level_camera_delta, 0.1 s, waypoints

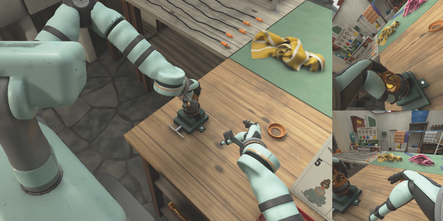R 156 710 480, -46 71 53, 76 0 65, 81, tips 13 -10 103, 18 89 104, 3 90 105. L 36 730 624, -1 100 0, -55 0 -83, 51, tips 13 -7 104, 18 -71 105, 3 -71 105. Base. Camera 839, -5 78 63, 100 6 0

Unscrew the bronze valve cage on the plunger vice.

R500500501499499499500t500500500i500500500m500500500 L500500501499546499499t500500500i500499500m500499500 B500500500
